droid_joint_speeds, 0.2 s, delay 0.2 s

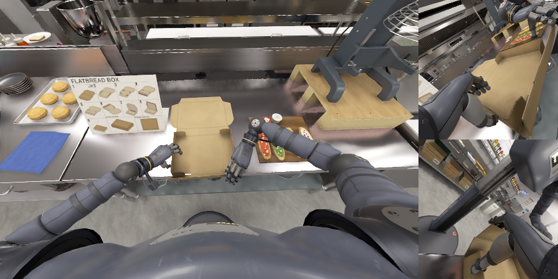R joints 39 40 -63 89 110 -95 -119, 336 -139 66, -22 34 -92, -86 38 35, 96, tips 19 -14 123, 21 105 124, 4 107 125, -12 107 122, -28 104 102. L joints 1 52 -39 118 34 -24 9, 419 136 60, 23 -28 -93, -71 61 -36, 60, tips 11 -8 124, 21 -83 125, 4 -83 125, -13 -84 121, -28 -85 110. Torso joints 867. Base. Head -4 57. Camera 120 -5 676, 54 -4 -84, -7 -100 0

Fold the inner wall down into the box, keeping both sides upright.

[-0.11, 0.05, 0.12, 0.00, 0.13, 0.34, 0.52, 0.04, -0.008, 0.006, -0.002, 0.000, 0.000, 0.000, 0.000, 0.000, 0.000, 0.000, 0.000, 0.000, 0.000, 0.000, 0.000, 0.04, -0.02, -0.02, -0.02, 0.01, -0.02, -0.01, 0.52, 0.008, -0.007, -0.001, 0.000, 0.000, 0.000, 0.000, 0.000, 0.000, 0.000, 0.000, 0.000, 0.000, 0.000, 0.000, 0.000, 0.000, 0.000, 0.00, 0.00, 0.00]
